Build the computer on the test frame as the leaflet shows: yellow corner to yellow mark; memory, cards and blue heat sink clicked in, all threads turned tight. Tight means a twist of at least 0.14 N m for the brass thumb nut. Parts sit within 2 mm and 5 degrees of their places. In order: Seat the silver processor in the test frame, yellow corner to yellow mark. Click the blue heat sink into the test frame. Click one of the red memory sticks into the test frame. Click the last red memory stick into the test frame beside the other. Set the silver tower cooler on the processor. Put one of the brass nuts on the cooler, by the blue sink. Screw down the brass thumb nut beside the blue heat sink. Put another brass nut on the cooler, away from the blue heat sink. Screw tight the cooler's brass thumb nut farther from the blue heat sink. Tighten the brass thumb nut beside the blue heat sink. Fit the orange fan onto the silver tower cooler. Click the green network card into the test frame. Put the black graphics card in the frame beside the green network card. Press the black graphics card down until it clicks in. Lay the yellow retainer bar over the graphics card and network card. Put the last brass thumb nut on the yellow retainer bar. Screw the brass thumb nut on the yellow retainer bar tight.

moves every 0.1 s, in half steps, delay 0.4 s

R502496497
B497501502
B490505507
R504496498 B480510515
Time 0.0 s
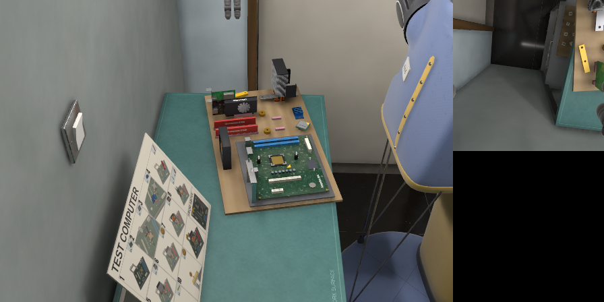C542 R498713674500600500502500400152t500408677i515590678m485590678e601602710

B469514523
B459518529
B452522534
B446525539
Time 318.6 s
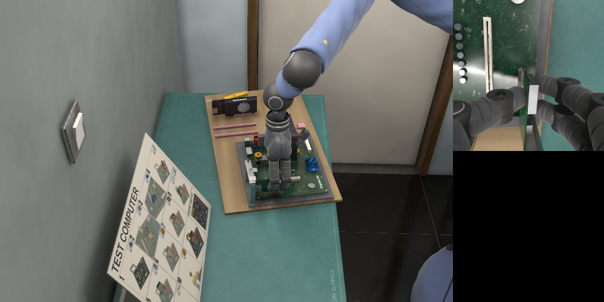C542 R527766513500599488512488402005t500488673i515516677m485516678e599661607

R502492497t500501500i500499500m500499500
R501488498t500499500i500501500m500501500
R501488498t500498499i500503499m500503499
R503488500t500498499i500503499m500503499e504494495
R504490498t500498499
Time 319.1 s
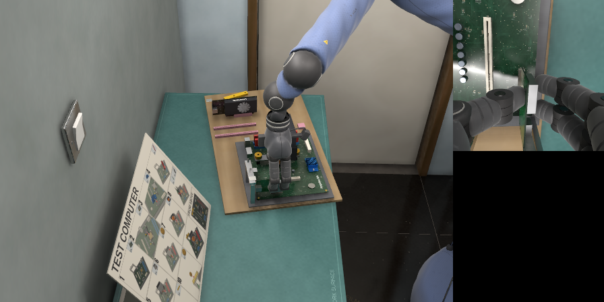C542 R527766513500599488512489401007t500487674i515516678m485516678e599661607

R502490497
R501492498t500498501i500502500m500502500
Rt500496502m500502500
Rt500496502i500502500
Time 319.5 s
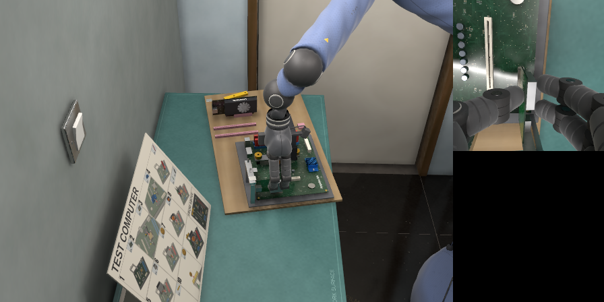C542 R527764513499599488512489401013t500484674i515519678m485519678e600659606

Rt500496502
hold
R502494497t500497501i500502501m500502501
R502470494t500497500m500502500
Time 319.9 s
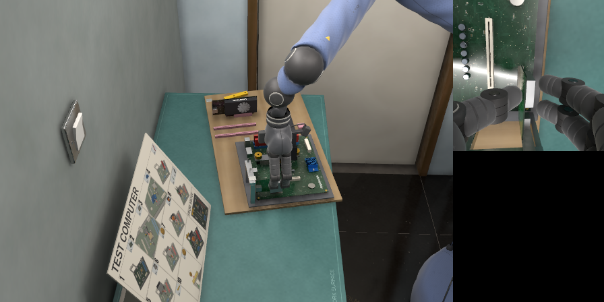C542 R527763513500599488512488401018t500480675i515521678m485521678e600658606

R500444493
R492418497501500506500t500499500i500501500m500501500
R484412508500500510500
R472434542502500518500e527462527
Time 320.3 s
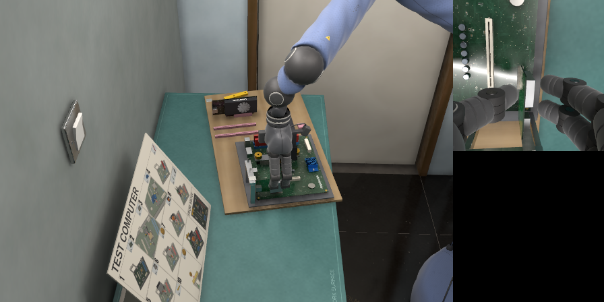C542 R527761513500599488512488401024t500476677i515523678m485522678e601657606

R459470577502500524500e523476561
R457494594501500526500e516494581
R455504596501500526500e515502585
R458506593501500526500e516506583
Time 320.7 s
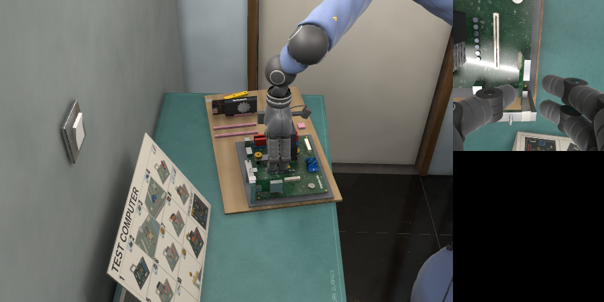C542 R523745516492599489513490401026t500475676i515524678m485523678e607649607

R461504592501502526500e518508582
R467506597503502527500e521510587
R475506600503500527500e527510593
R488506602501500526500e535512602
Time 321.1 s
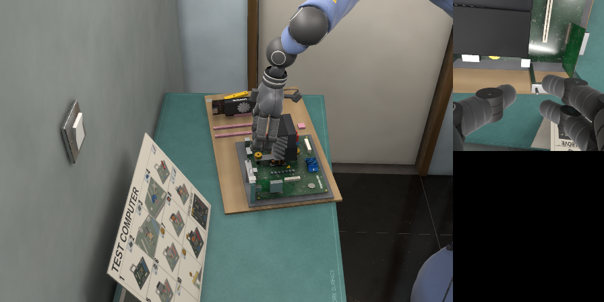C542 R513745537474596490515493401026t500475677i515524678m485523678e611647625

R501506604500502527500e542514606
R514506604502502528500e549516609
R520506603503500527500e552520609
R525508602501500526500e557528610
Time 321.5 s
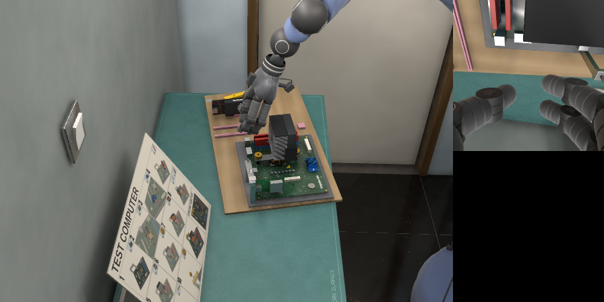C542 R507747559457590491515497401026t500475677i515524678m485523678e617649645

R525506602501500526500e560532608
R527508603502500524500e564538606
R525512599501500523500
R522524582500500520500e547580603
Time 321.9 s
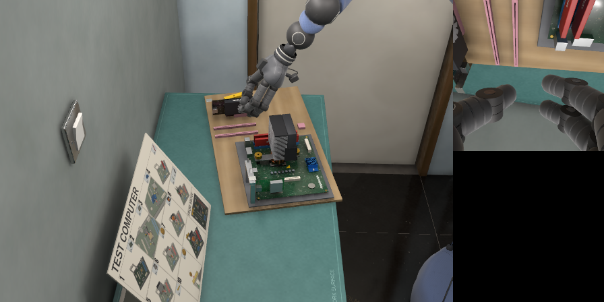C542 R509748578441581492515501401026t500475677i515524678m485523678e626651662

R516532563501500516500e532584585
R509536539502500511500
R507530515
R504514501
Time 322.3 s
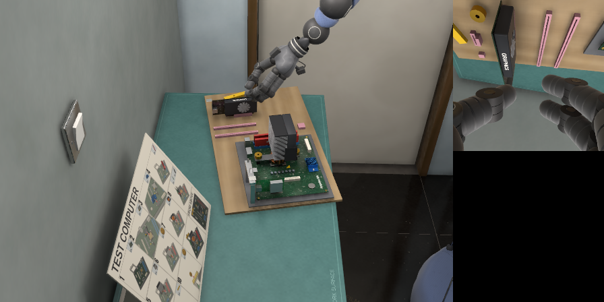C542 R514751602427568492514504401026t500475677i515524678m485523678e642662690

hold
R501498498
hold
hold
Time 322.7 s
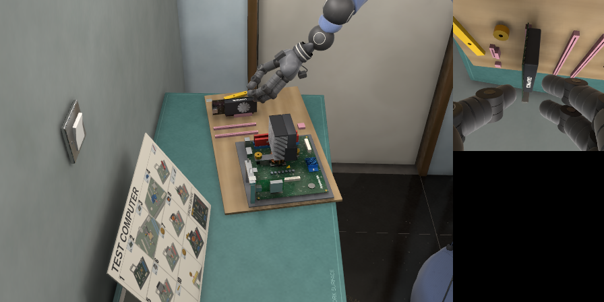C542 R515758608424564493514506401026t500475677i515524678m485523678e645671697

hold
hold
R502496497
hold
hold
